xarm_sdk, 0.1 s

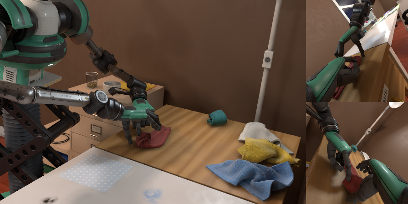R 492 -75 217, 29 28 -91, 64 65 40, 84, tips 15 -2 125, 21 96 126, 4 97 125, -13 97 122, -27 94 107. L 462 -2 178, 20 -39 -90, -42 80 -44, 0, tips 33 -78 95, 28 -110 121, 5 -41 64, -10 -37 59, -22 -38 54. Base. Camera 748 -1023 670, -22 92 -33, 97 25 7
right.set_servo_cartesian([492.3, -74.7, 217.0, 156.1, 0.2, 135.2])
right.set_gripper_position(740)
right.move_thumb(15.2, -1.7, 124.7)
right.move_index(21.3, 96.4, 125.6)
right.move_middle(3.8, 97.3, 125.4)
right.move_ring(-13.0, 97.3, 122.0)
right.move_little(-27.2, 94.4, 107.2)
left.set_servo_cartesian([461.5, -2.2, 178.1, -154.1, -0.3, -152.6])
left.set_gripper_position(0)
left.move_thumb(33.1, -78.1, 95.0)
left.move_index(28.4, -109.9, 121.3)
left.move_middle(5.1, -40.5, 64.2)
left.move_ring(-9.5, -37.4, 58.9)
left.move_little(-22.0, -37.9, 54.4)
base.move(0.0, 0.0, 0.0)

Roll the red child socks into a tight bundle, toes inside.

right.set_servo_cartesian([489.5, -77.1, 217.2, 154.1, 0.1, 135.2])
right.set_gripper_position(726)
right.move_thumb(15.2, 1.0, 125.1)
right.move_index(21.3, 95.4, 126.1)
right.move_middle(3.8, 95.7, 125.4)
right.move_ring(-13.0, 93.5, 122.0)
right.move_little(-27.5, 94.4, 107.1)
left.move_thumb(33.3, -78.8, 95.1)
left.move_middle(5.1, -40.5, 64.1)
left.move_ring(-9.4, -37.8, 59.2)
left.move_little(-21.8, -37.5, 54.7)
base.move(-0.1, 0.0, 0.0)
